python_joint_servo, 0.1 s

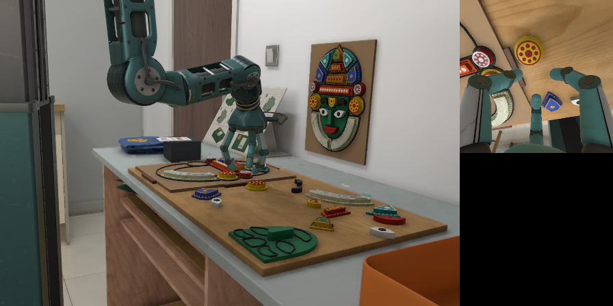R joints -24 -3 105 23 -69 145, 372 178 80, -1 1 -100, -53 -85 0, 49, tips 0 -33 152, 28 16 153, -28 16 152. Torso joints 798. Base. Camera 67 -801 302, 25 95 -18, 97 -25 3
arm.servo_j([-0.423, -0.049, 1.833, 0.405, -1.207, 2.526])
arm.gripper.move(0.049)
arm.move_thumb(0.000, -0.033, 0.152)
arm.move_index(0.028, 0.016, 0.153)
arm.move_middle(-0.028, 0.016, 0.152)
torso.move(0.798)
base.move(0.000, 0.000, 0.000)

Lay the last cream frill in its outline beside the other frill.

arm.servo_j([-0.257, 0.057, 1.715, 0.447, -1.238, 2.429])
